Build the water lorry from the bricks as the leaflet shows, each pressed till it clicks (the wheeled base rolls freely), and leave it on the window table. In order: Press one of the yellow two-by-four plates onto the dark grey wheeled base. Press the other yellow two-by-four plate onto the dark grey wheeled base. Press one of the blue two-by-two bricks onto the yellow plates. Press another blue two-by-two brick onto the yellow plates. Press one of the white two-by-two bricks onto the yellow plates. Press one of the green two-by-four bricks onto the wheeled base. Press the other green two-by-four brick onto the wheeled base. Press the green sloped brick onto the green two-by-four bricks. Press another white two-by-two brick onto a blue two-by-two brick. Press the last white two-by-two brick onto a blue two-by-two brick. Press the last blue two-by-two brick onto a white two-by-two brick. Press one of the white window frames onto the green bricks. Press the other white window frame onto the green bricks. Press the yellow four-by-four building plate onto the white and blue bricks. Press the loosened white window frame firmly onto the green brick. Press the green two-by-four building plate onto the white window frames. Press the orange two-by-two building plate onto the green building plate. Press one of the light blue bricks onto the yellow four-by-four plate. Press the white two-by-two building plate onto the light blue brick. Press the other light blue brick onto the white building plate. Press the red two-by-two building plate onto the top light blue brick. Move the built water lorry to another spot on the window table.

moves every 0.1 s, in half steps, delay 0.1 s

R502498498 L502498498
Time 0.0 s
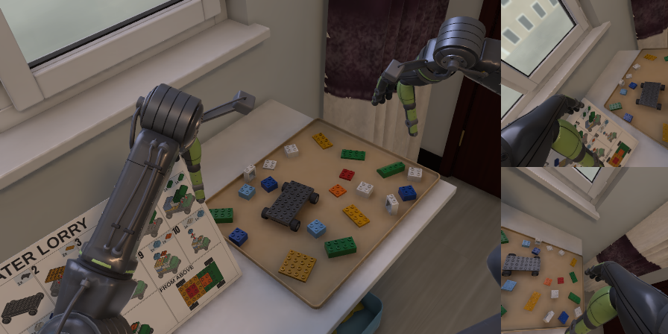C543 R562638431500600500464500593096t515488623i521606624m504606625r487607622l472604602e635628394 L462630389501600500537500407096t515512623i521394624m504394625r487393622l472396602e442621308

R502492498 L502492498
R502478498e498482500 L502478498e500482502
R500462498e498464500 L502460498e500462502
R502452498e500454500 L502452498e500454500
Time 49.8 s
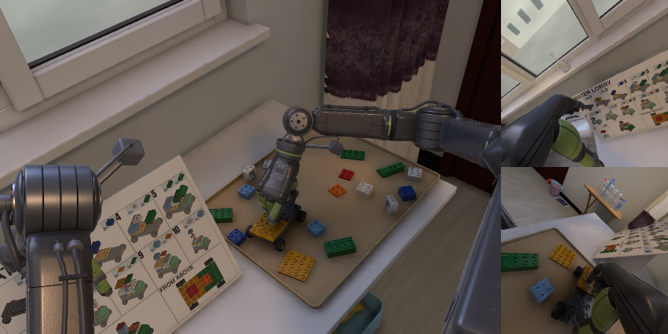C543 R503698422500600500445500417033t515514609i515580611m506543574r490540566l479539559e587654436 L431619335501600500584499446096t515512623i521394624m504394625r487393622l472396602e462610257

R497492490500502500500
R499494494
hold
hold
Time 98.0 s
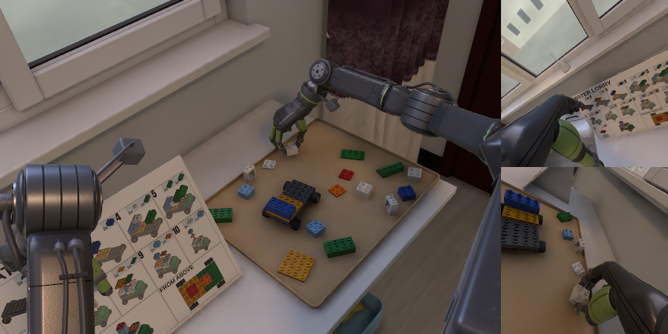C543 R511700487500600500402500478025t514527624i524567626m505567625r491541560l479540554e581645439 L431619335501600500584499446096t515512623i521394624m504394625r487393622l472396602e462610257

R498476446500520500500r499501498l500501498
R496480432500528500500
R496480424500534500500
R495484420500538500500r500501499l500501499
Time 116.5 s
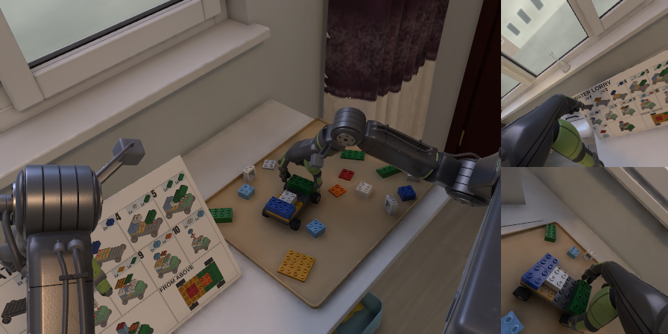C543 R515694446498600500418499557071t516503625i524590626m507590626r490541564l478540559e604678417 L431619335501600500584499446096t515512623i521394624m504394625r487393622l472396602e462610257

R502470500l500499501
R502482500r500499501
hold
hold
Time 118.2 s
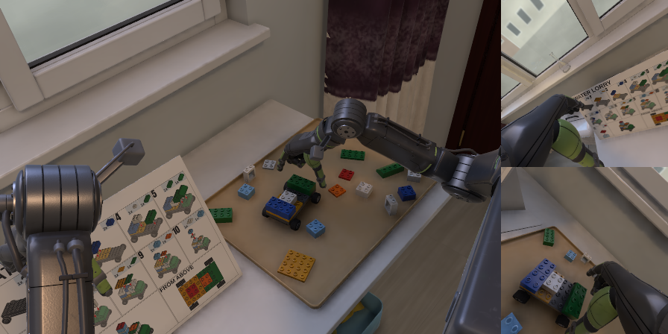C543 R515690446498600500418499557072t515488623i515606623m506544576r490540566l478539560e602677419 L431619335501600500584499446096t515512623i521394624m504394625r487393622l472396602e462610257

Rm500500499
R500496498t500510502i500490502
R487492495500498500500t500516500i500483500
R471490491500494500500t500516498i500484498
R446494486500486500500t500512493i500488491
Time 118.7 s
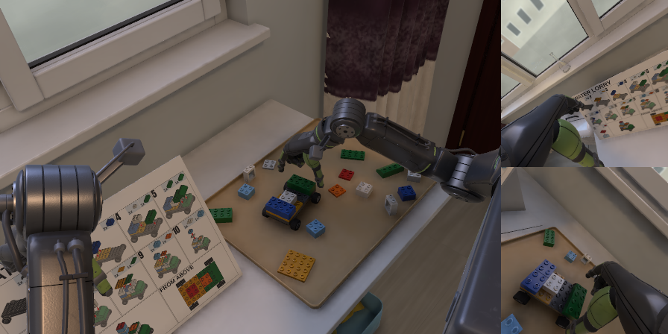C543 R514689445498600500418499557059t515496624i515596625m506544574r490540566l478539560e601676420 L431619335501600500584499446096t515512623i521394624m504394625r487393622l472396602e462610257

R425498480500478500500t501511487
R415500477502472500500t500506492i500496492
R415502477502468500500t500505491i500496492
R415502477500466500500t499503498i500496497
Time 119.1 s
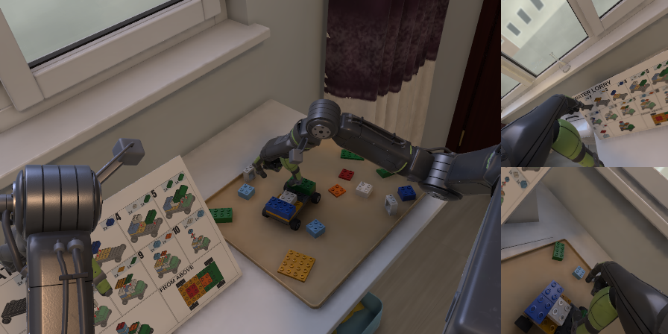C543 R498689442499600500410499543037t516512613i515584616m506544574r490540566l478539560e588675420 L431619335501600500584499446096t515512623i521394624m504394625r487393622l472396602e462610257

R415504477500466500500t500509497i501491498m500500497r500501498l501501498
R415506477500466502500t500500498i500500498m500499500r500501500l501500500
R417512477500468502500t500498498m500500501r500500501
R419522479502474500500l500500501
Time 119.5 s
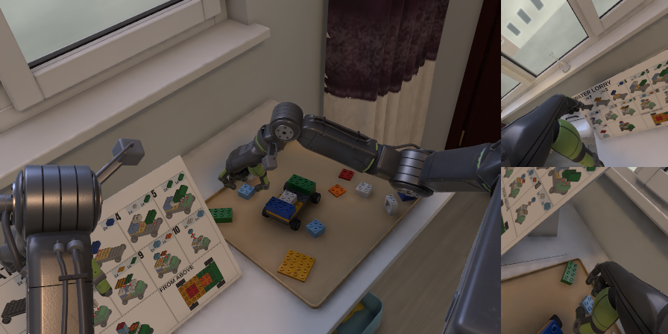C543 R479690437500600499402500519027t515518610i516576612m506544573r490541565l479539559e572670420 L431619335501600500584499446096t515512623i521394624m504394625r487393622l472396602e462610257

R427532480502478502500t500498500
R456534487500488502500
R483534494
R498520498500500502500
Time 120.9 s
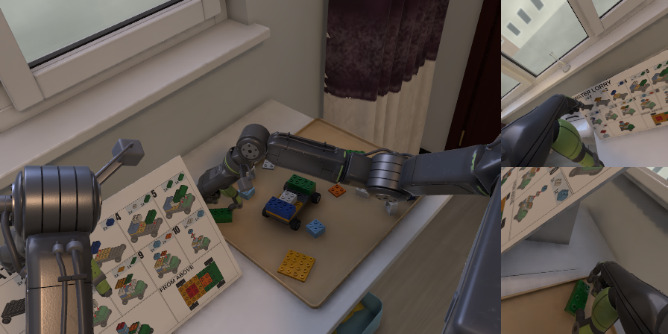C543 R463703433500600500400500503033t515514609i515580610m506544575r490540566l479539560e559667414 L431619335501600500584499446096t515512623i521394624m504394625r487393622l472396602e462610257

hold
hold
hold
Rt501505498i500499500
hold
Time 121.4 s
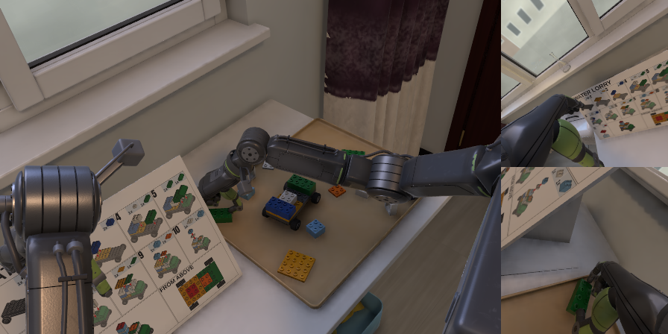C543 R463704433500600500400500503034t515514609i515581610m506544575r490540566l479539560e559667414 L431619334501600500584499446096t515512623i521394624m504394625r487393622l472396602e462610257

Rt501502499
R504502500t500503500i501494499m500500499r500500499l500500499
Rt499504500i501492499m500500497r500500497l500500497
Rt499505499i501491498
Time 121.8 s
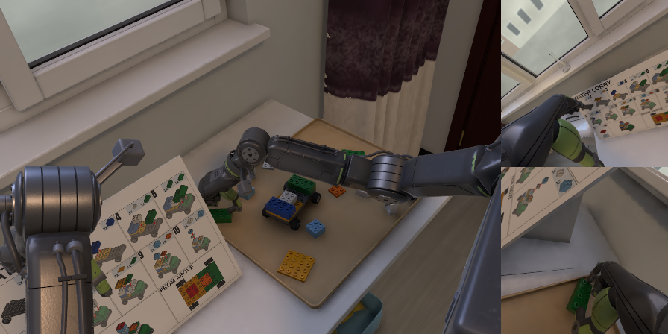C543 R463704433500600500400500503032t516515608i515581609m506544574r490540566l479539560e559667414 L431619335501600500584499446096t515512623i521394624m504394625r487393622l472396602e462610257

R504500500m500500497r500500497
R504496500t500506499m500500497r500500497l501501498
R504486500t501505499m500500497l501501498
R504472500t501506499i501494499m500500497r500500497l501501498
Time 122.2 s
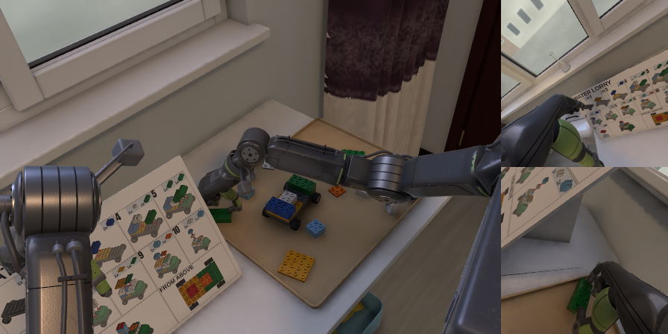C543 R463704433500600500400500503030t515516608i516578609m506544571r490540563l479539557e559667414 L431619335501600500584499446096t515512623i521394624m504394625r487393622l472396602e462610257

R506462501t501507499m500500497l500500498
R527450505500506500500i501493498m500500497r500501497l500500498
R549440509500512500500t500508499i501492498m500500497l500500498
R568448511500520500500
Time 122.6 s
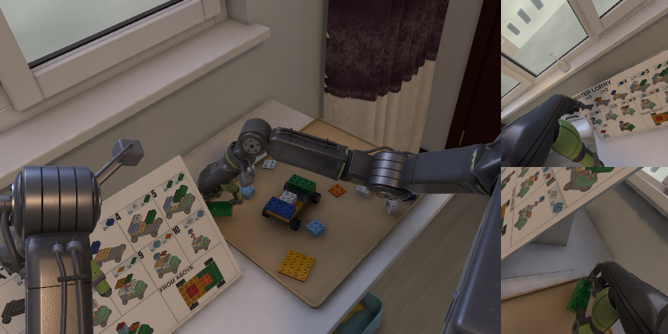C543 R466696433500600500400500505030t516516608i516578609m506544567r490540560l479540554e561667416 L431619335501600500584499446096t515512623i521394624m504394625r487393622l472396602e462610257

R576460514500528500500t500509498i501491498m500501498r500501498l500501498
R582472515498532498500
R580478515498534498500
R580482515500536500500m500500498r499501499l500501499
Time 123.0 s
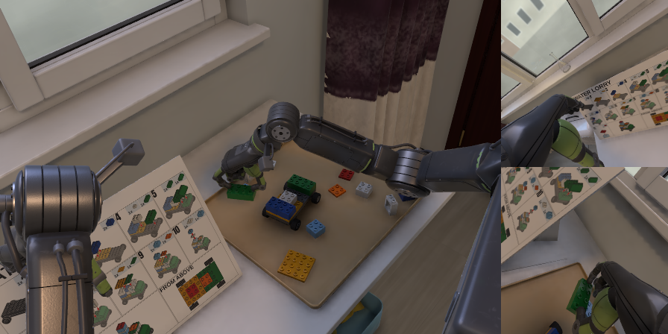C543 R481687436500600500403500524030t515516608i516578609m506545564r490541557l478541552e573670420 L431618335501600500584499446096t515512623i521394624m504394625r487393622l472396602e462610257

R582484513500534500500
R584488515500532498500
R584496515500530498500
R574510512500522498500
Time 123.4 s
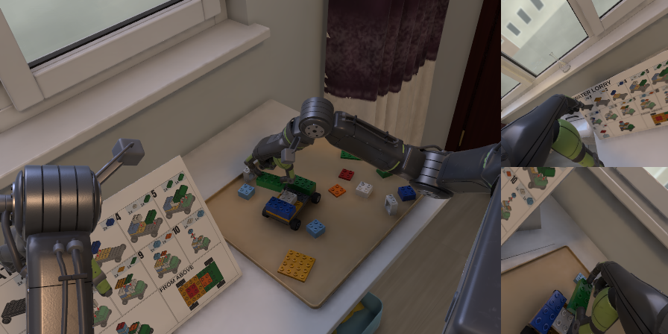C543 R499684439499600500413499549030t515517608i516578609m506545562r490542556l478542551e587674421 L431619335501600500584499446096t515512623i521394624m504394625r487393622l472396602e462610257

R555522510498512498500e547516489
R531524507500506498500
R510518501
R500508498500500500500
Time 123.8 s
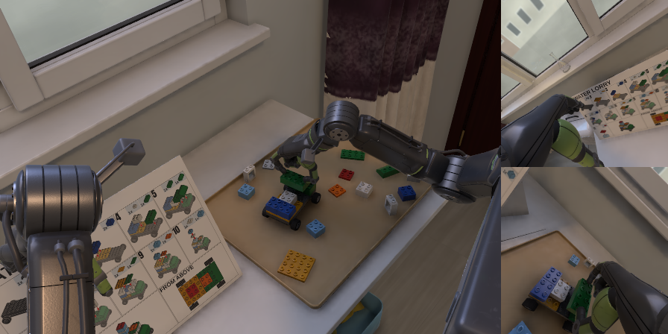C543 R511688441500600500419500558030t515517608i516578609m506545562r490542556l478542551e597677419 L431619335501600500584499446096t515512623i521394624m504394625r487393622l472396602e462610257

R500502498
hold
hold
R502500496
R499504492498498502500
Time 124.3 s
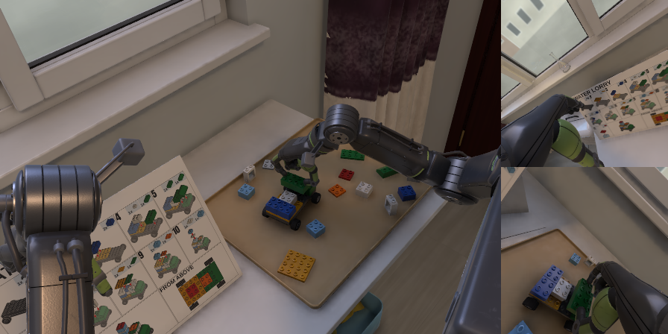C543 R511689441500600500419500558030t515517608i516578609m506545562r490542556l478542551e598677419 L431619335501600500584499446096t515512623i521394624m504394625r487393622l472396602e462610257

R499504490498496502500
R499504492498496502500
hold
R502502498
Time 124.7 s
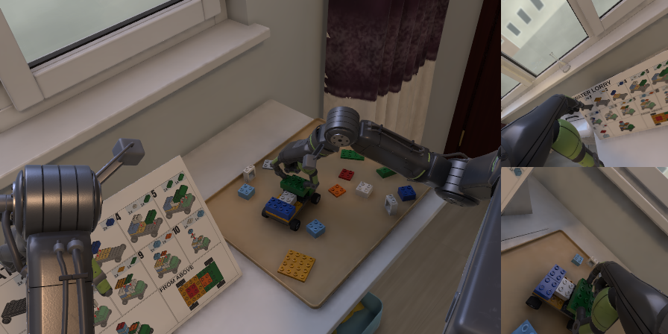C543 R511690440499600499418500557030t515517608i516578609m506545562r490542556l478542551e598678418 L431619335501600500584499446096t515512623i521394624m504394625r487393622l472396602e462610257

R502504498
R502508498
R502512500
R502512500
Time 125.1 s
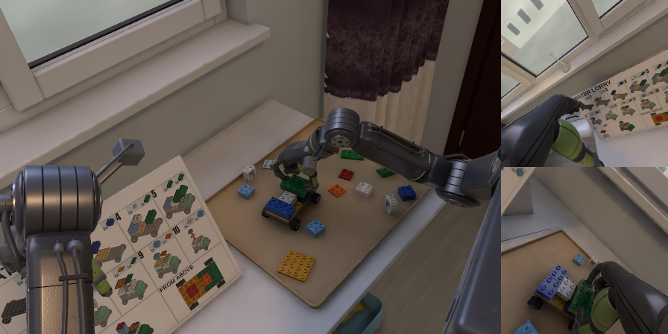C543 R511691439499600499418499557030t515517608i516578609m506545562r490542556l478542551e599678417 L431619335501600500584499446096t515512623i521394624m504394625r487393622l472396602e462610257

Rt501508497i501493497r500501499
Rt501506498i501495498
R502498500t501497500i500496501m500499512r500498510l501497509
Rt501498502i500498503
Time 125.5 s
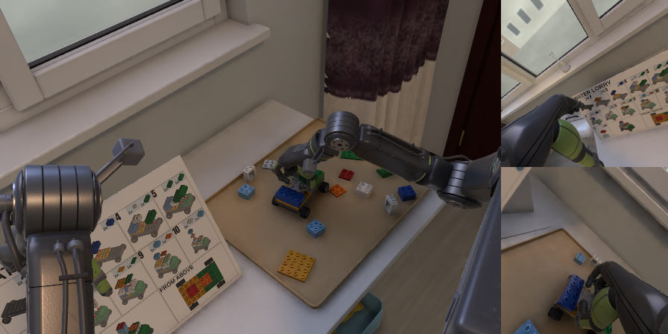C543 R511693439499600498418500557012t516529605i518566605m506545562r490543556l478542551e599679417 L431619335501600500584499446096t515512623i521394624m504394625r487393622l472396602e462610257

Rt501499502i500498503r500498509
Rt500503501i500496501
Rt500505500i500495500
Rt500505500i501494500
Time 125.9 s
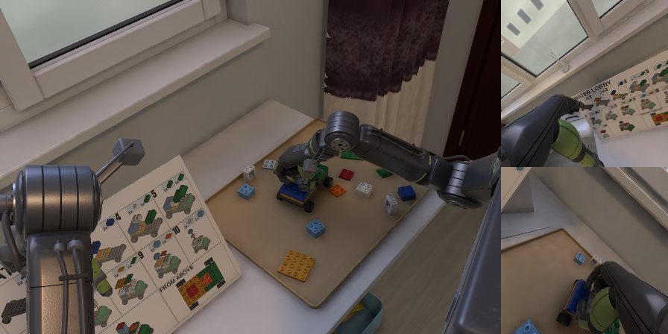C543 R511693439499600498418500557011t517528607i518563608m506543574r490540566l479539560e599679417 L431619335501600500584499446096t515512623i521394624m504394625r487393622l472396602e462610257

Ri501494500
Rt500503500i501494500
Rt500503500i500494500
Ri500494499
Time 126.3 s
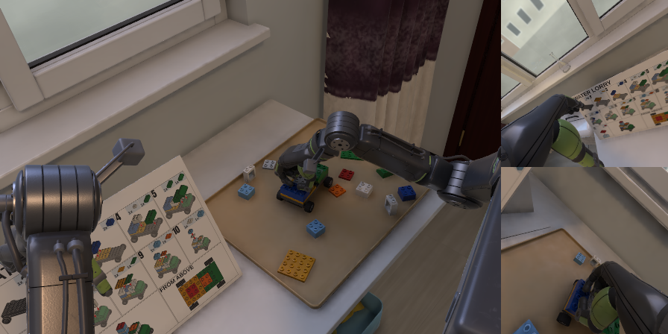C543 R511693439499600499418500557002t517533607i519556609m506544574r490540566l479539560e599679417 L431619335501600500584499446096t515512623i521394624m504394625r487393622l472396602e462610257

Rt500503500
Rt500504499
R502492498t500504500i500499500
R502480498t500504500
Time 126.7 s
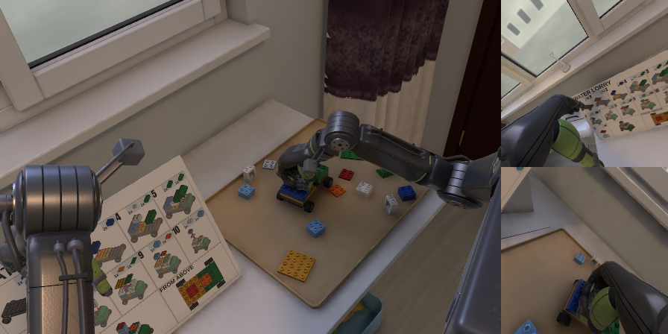C543 R511693440499600499418500557000t517536607i519551608m506544574r490540566l479539560e599679417 L431619335501600500584499446096t515512623i521394624m504394625r487393622l472396602e462610257

R502472500t500504500
R502472500t500505500
R502478500t501505496i501494496m500500499r500500499l500500499
R502488500t501502498i501497498m500500497r500500497l501500497
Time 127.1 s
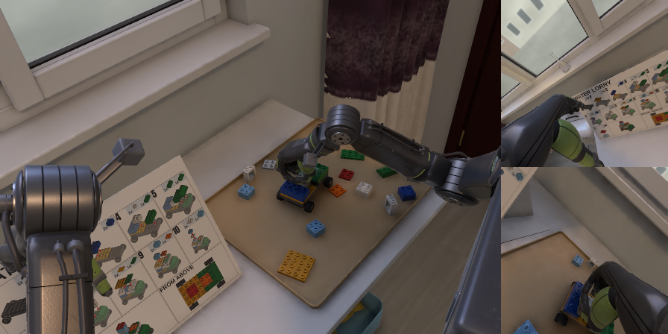C543 R511688439499600499418500557000t517540607i519552609m506544574r490540566l479539560e598678418 L431619335501600500584499446096t515512623i521394624m504394625r487393622l472396602e462610257

hold
Rm500500497r500500497
Rm500500497r500501497l500501498
Rt500501500i500500501m500500498r500500498l500500499
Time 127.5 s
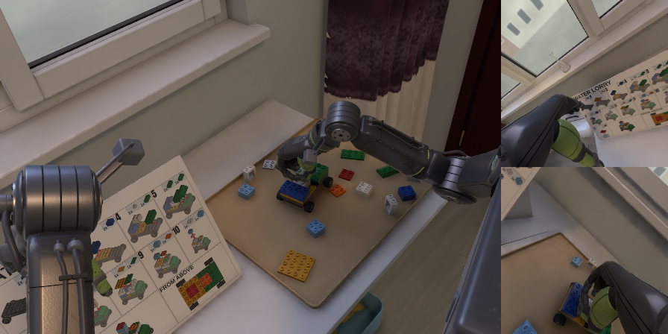C543 R511687439499600499418500557000t518540606i520551608m506544570r490540562l479539557e597677419 L431619335501600500584499446096t515512623i521394624m504394625r487393622l472396602e462610257

Rt500493508i498511511m500499510r500500499l500500499
Rt499475518i497532519m499506534r500500501
Rt499457517i501548515m499541553r500500502l500500502
Rt497457509i503539506m500562544r500501503l500500503
Rt499470500i504522498m502555522r500501503
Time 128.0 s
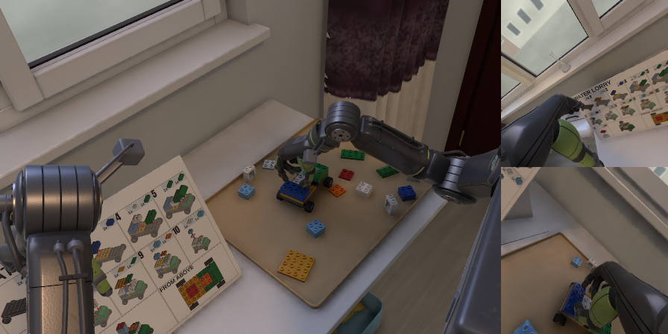C543 R511687439499600499418500557033t517518623i518581627m505549603r490540562l479539556e597677419 L431619335501600500584499446096t515512623i521394624m504394625r487393622l472396602e462610257

Rt499487497i503510497m500529503r500500502
Ri503505498m500511499r500500502l500500501
Rm500504500
Rr500500501
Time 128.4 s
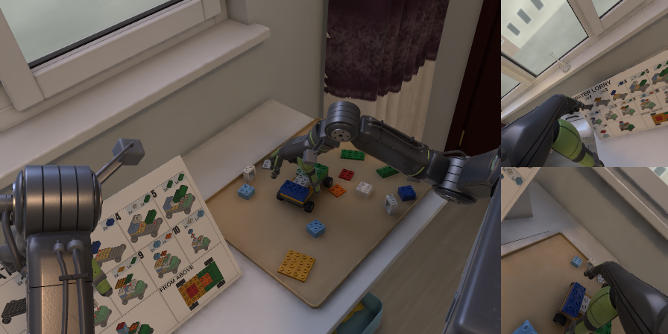C543 R511687439499600499418500557096t516489623i522602625m506604625r490540565l478539559e597677419 L431619335501600500584499446096t515512623i521394624m504394625r487393622l472396602e462610257

Rt500499500i501504499
hold
Rt500502501i500501500m500499500
R502496502504500498500t500511502i500489501m500488500
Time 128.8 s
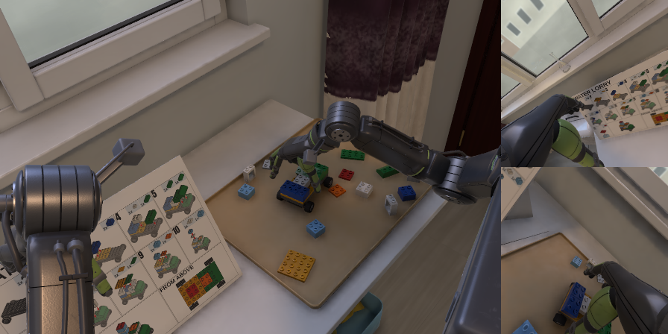C543 R511687439499600499418500557096t515488623i524604625m506606625r490541566l478539559e597677419 L431619335501600500584499446096t515512623i521394624m504394625r487393622l472396602e462610257

R507494507511500493500i500488501
R509492513523502485500i500494500m500489500
R510494515534502476500t500505500i500499499
R512496517541502471500t500505501r500500499
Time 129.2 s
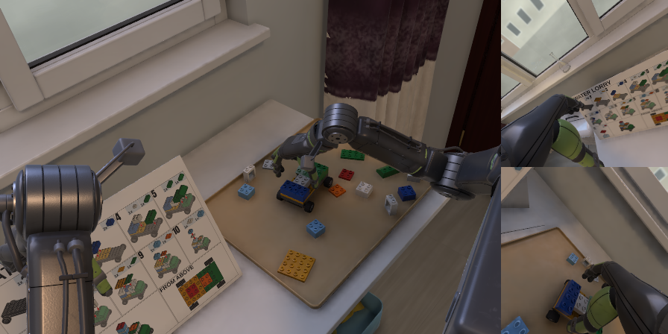C543 R512686442507599511418500557080t515498625i523594626m506594625r490541566l478539559e596676421 L431619335501600500584499446096t515512623i521394624m504394625r487393622l472396602e462610257

R512498517543502469500t500517501i500492501m500493500r500500497l501500498
R512500515535502474500t500506500i500497500m500497499r500500499l501500500
R510500515524502483500t500513500i500493501m500493500r500500498l501500498
R507500511513500491500t500491499i500504499m500504500r500500502l500500501
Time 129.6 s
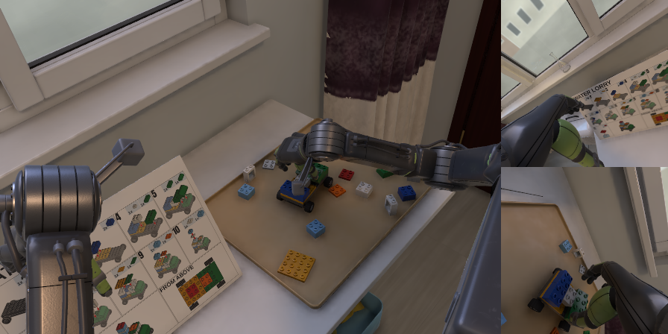C543 R515686447527589538419500559064t515510625i523589626m506589625r490540565l479539558e592672424 L431619335501600500584499446096t515512623i521394624m504394625r487393622l472396602e462610257

Rl500500501
hold
hold
R504498500
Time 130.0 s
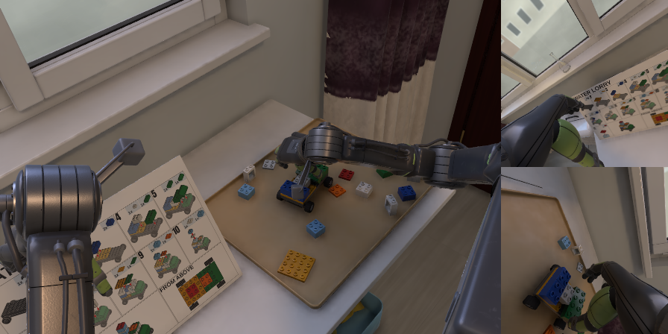C543 R516686448530586541419500559076t515502625i523593625m506592625r490540566l479539559e591672424 L431619335501600500584499446096t515512623i521394624m504394625r487393622l472396602e462610257

R510502501498500502500
R515506504496500504500
R519516510494502505500
R522522514492502505500
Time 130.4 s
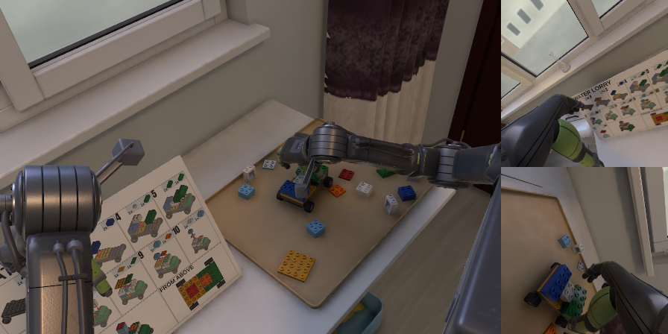C543 R518687449528588539419500559077t515501625i523593625m506592625r490540566l479539559e594672424 L431619335501600500584499446096t515512623i521394624m504394625r487393622l472396602e462610257

R515522510
R509514507
R504506504
hold
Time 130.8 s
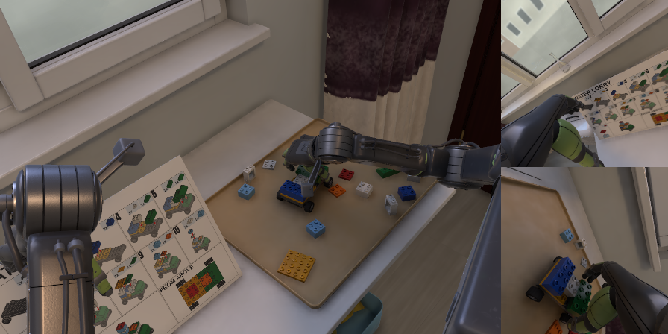C543 R520692451527589536419500559077t515501625i523593625m506592625r490540566l479539559e599672424 L431619335501600500584499446096t515512623i521394624m504394625r487393622l472396602e462610257

hold
Rt500504500i500494500m500495500
hold
Ri500494500m500495500
Rt499504500i500494500m500495500
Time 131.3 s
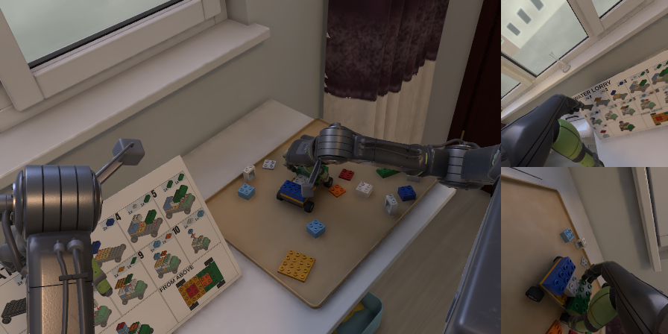C543 R520692451527589536419500559069t516504625i523588625m506588625r490540566l479539559e599672424 L431619335501600500584499446096t515512623i521394624m504394625r487393622l472396602e462610257

Ri500494500m500495500
Rt500504500i500495500m500495500
Rt500499500i500499500m500495500
Rm500495500
Rt501513500i500493500m500495499r500500499l500500499
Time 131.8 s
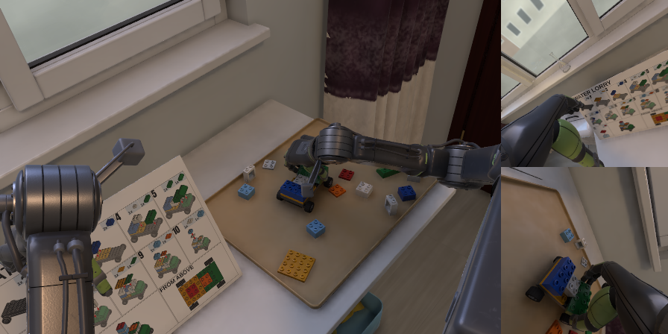C543 R520692451527589536419500559062t515506625i524583625m506583625r490540566l479539559e599672424 L431619335501600500584499446096t515512623i521394624m504394625r487393622l472396602e462610257

Rt502529497i499486499m500490498r500500497l500500497
Rt503541492i499482497m500484495
Rt502538492i498482497r500500497l501501497
Rt502539491i498479496m499481495r500500497l501501498
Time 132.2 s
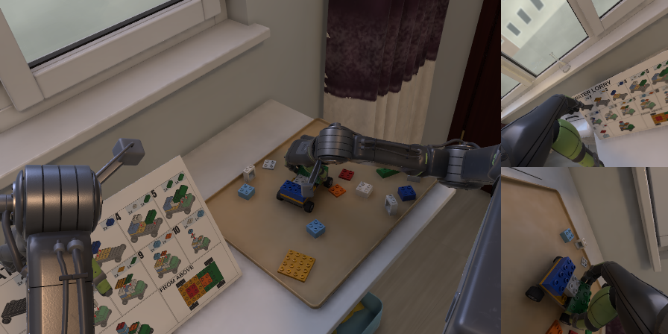C543 R520692451527589536419500559058t515509625i524581625m507582625r490540564l479539557e599673424 L431619335501600500584499446096t515512623i521394624m504394625r487393622l472396602e462610257

R500496498l501501498
R502494498r500500497l500500498
R502490500
R502486502498500500500r500501497l500500498
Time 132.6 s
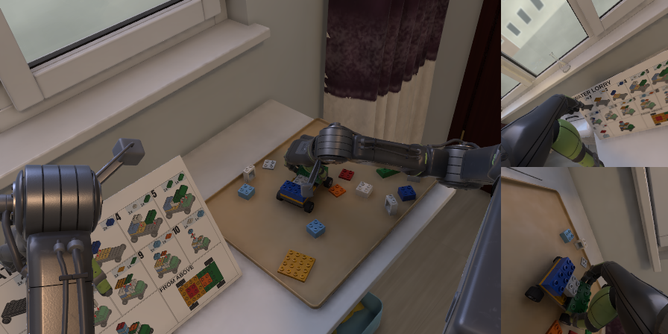C543 R520692451527589536419500559057t515509625i523581625m506581625r490540561l479540555e599672424 L431619335501600500584499446096t515512623i521394624m504394625r487393622l472396602e462610257

R502486502491500507500
R502490504483500514500
R505494506476500517500r500501498l500501498
R505494508472500519500
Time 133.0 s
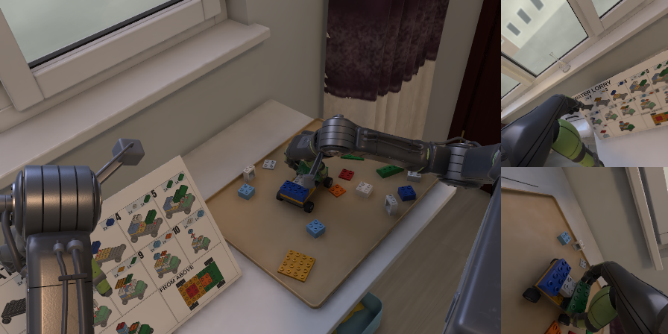C543 R520689451522593530419500559057t515509625i523581625m506581625r490541558l479540553e600672424 L431619335501600500584499446096t515512623i521394624m504394625r487393622l472396602e462610257

R503492508472502521500
R503492508472502521500r499501499l500501499
R503492506474500519500
R505492506479500514500
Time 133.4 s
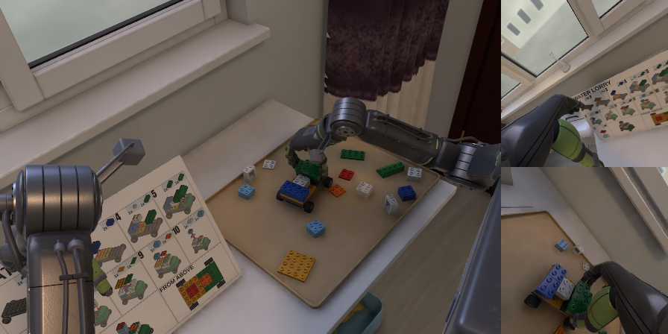C543 R520689452507599509420500559057t515509625i523581625m506581625r490542556l478541551e605672424 L431619335501600500584499446096t515512623i521394624m504394625r487393622l472396602e462610257

R504494504489500509500
hold
R500498498
hold
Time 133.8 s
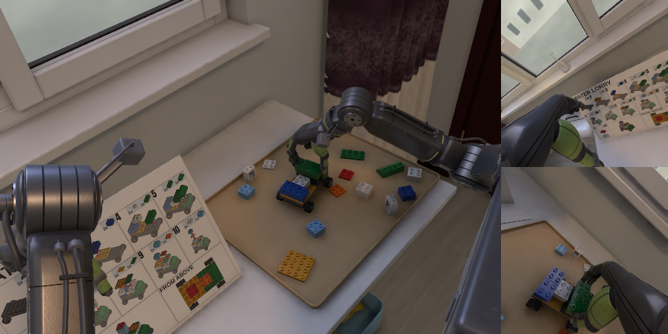C543 R520688453500600499419500559057t515509625i523581625m506581625r490543556l478542551e607673423 L431619335501600500584499446096t515512623i521394624m504394625r487393622l472396602e462610257

hold
hold
R502498502494500505500
R502500504489500509500
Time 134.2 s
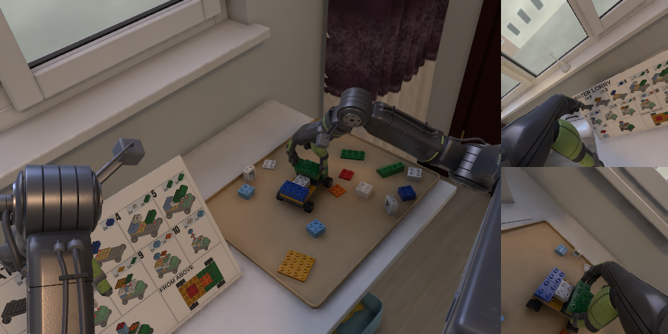C543 R520688453500600499419500559057t515509625i523581625m506581625r490543556l478542551e607673423 L431619335501600500584499446096t515512623i521394624m504394625r487393622l472396602e462610257

R504502504485500512500
R504500504483500512500
R502498504483498512500
R502500502487498509500
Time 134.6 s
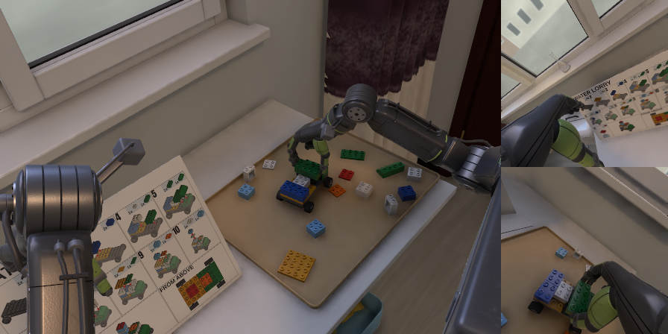C543 R520688453492599489419500559057t515509625i523581625m506581625r490543556l478542551e609674422 L431619335501600500584499446096t515512623i521394624m504394625r487393622l472396602e462610257

R502500500493500507500
R502498500
hold
hold
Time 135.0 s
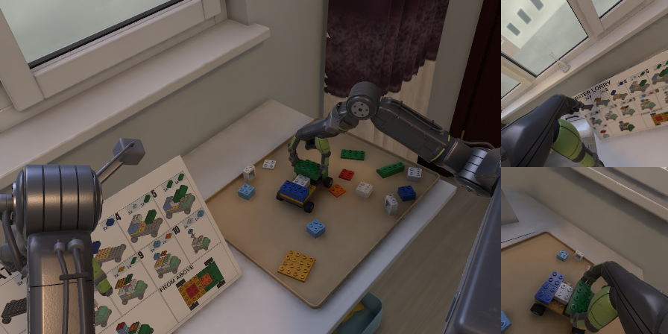C543 R520689453487598482419500559057t515509625i523581625m506581625r490543556l478542551e609674421 L431619335501600500584499446096t515512623i521394624m504394625r487393622l472396602e462610257

R500498498500500498500
R500498496500502496500
R500500496
R500502496
R500504496
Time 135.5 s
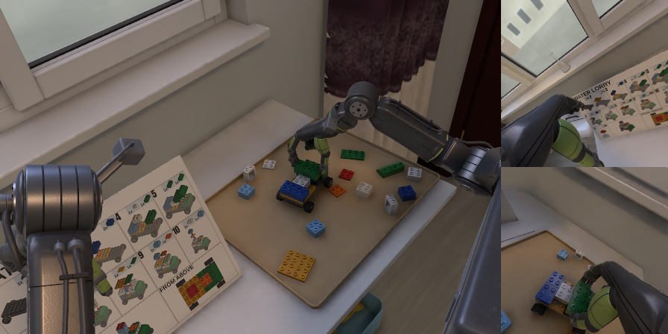C543 R520689453489598482419501559057t515509625i523581625m506581625r490543556l478542551e609674421 L431619335501600500584499446096t515512623i521394624m504394625r487393622l472396602e462610257

R500504498
R502506498
R502508498
R502508498
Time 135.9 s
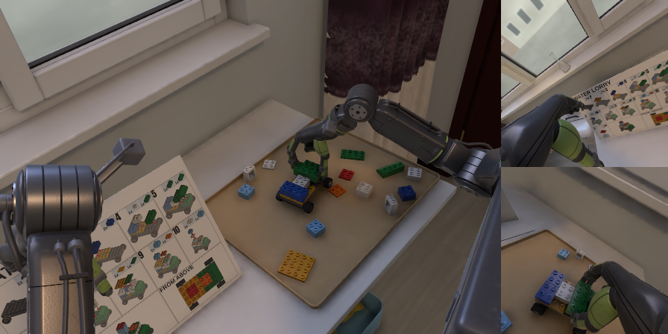C543 R520690453489598482419501559057t515509625i523581625m506581625r490543556l478542551e609675421 L431619335501600500584499446096t515512623i521394624m504394625r487393622l472396602e462610257

R500508498
hold
hold
R502498500
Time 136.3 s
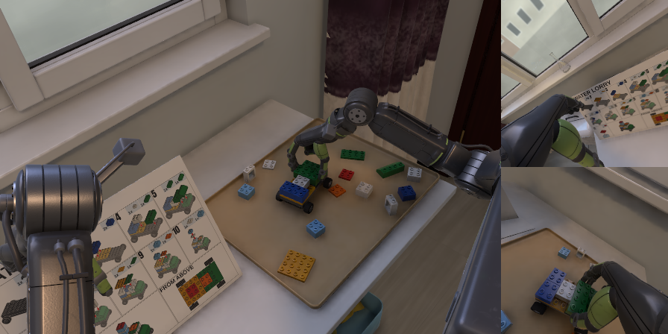C543 R519692453489598482419501559057t515509625i523581625m506581625r490543556l478542551e609675420 L431619335501600500584499446096t515512623i521394624m504394625r487393622l472396602e462610257

hold
hold
R502498498
R502500498500498502500
R502502498
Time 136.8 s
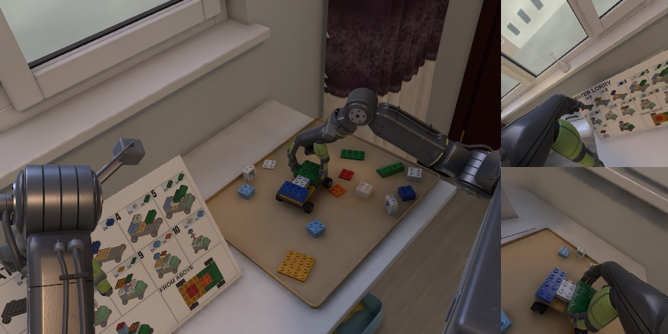C543 R520692453488598482419501559057t515509625i523581625m506581625r490543556l478542551e609675420 L431619335501600500584499446096t515512623i521394624m504394625r487393622l472396602e462610257

R502504500
R500504500
R500504500
R502500498500498502500
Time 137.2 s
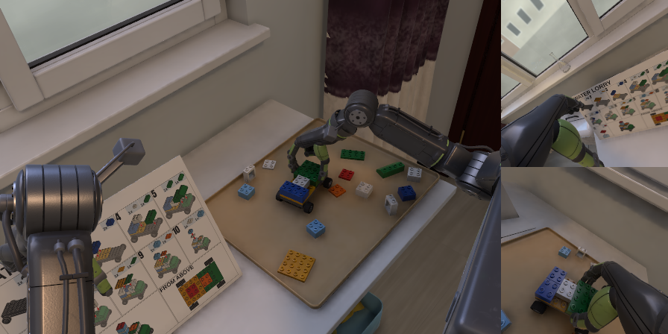C543 R520694453488598482419501559057t515509625i523581625m506581625r490543556l478542551e610676419 L431619335501600500584499446096t515512623i521394624m504394625r487393622l472396602e462610257

hold
R502498498500502500500
R500500500500506500500
R498510498498502498500
